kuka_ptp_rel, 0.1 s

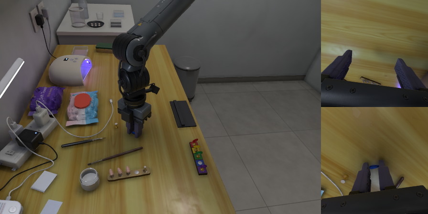R joints 62 39 -102 70 -55 -10 70, 482 -310 13, 0 0 -100, -76 65 0, 21. L joints -1 3 -14 107 3 -98 12, 434 167 116, 12 0 -99, 0 100 0, 94. Torso joints 498. Base. Camera 512 207 540, -16 -76 -63, -99 16 7

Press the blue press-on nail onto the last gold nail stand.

R: PTP_REL {A1 0.97, A2 0.50, A3 0.13, A4 0.64, A5 -0.98, A6 0.34, A7 -0.81}
R: GRIP(14.5)
